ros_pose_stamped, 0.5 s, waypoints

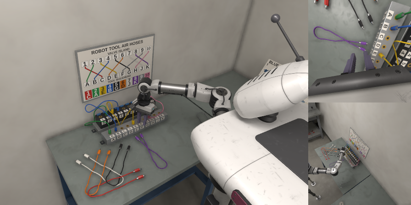R 764 78 136, -5 8 -100, 81 58 0, 24. Base. Camera -142 542 1025, 69 -41 -60, -47 -88 6
pose: {position: {x: 0.7638, y: 0.0778, z: 0.1355}, orientation: {x: -0.457, y: -0.888, z: -0.021, w: 0.042}}
gripper: {position: 0.0242}
base: {forward: 0.0000, left: 0.0000, turn_left: 0.000}

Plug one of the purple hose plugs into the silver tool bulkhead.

pose: {position: {x: 0.7654, y: 0.0718, z: 0.1013}, orientation: {x: -0.175, y: -0.983, z: 0.013, w: -0.056}}
base: {forward: 0.0001, left: -0.0001, turn_left: 0.000}
